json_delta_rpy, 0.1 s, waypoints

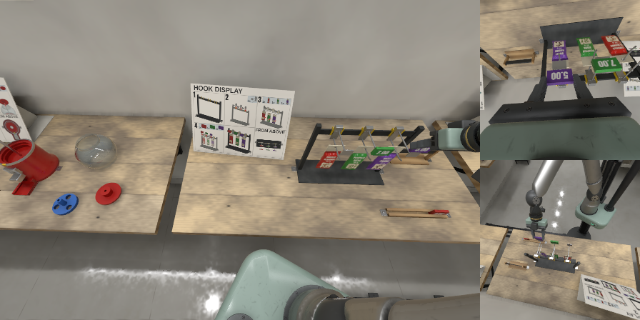R 568 -98 318, 45 23 -86, -46 89 0, 51. Base. Camera -5 185 773, 49 28 -83, 49 -87 0

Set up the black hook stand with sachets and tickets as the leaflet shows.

{"arm": {"position": {"x": 0.5, "y": 0.1, "z": -0.9}, "rotation": {"roll": 0.4, "pitch": -0.7, "yaw": 0.0}, "grip": 0.37}, "base": {"forward": 0.2, "left": -0.4, "turn_left": 0.0}}
